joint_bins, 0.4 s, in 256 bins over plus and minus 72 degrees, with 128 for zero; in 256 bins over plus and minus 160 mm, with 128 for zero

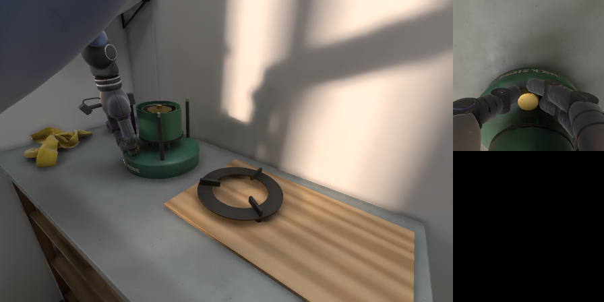R joints 123 -6 -108 102 -67 21 125, 622 246 923, 13 -4 -99, 32 95 0, 18, tips 0 -23 176, 15 7 174, -15 28 178. Torso joints 530. Camera 266 -331 1239, 75 48 -45, 56 -82 6

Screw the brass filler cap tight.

132 133 123 134 143 126 69 39 128 130 128 128 133 131 128 125 128 128
